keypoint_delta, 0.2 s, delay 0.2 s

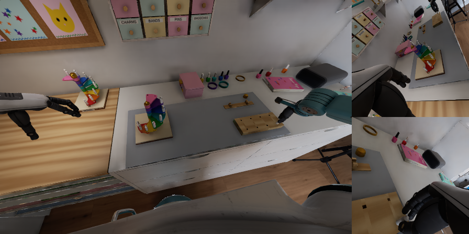R 519 466 352, 0 100 -1, 74 1 67, 14, tips 16 32 125, 24 60 126, 7 60 126. L -371 306 212, 0 100 0, -68 0 -73, 96, tips 15 12 123, 21 -106 124, 4 -106 125. Base. Head -12 52. Camera 537, 0 79 62, 100 0 0

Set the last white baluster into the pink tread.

R500514500510500509489499491t500504499i499490499m500492500 B500500500 E500500
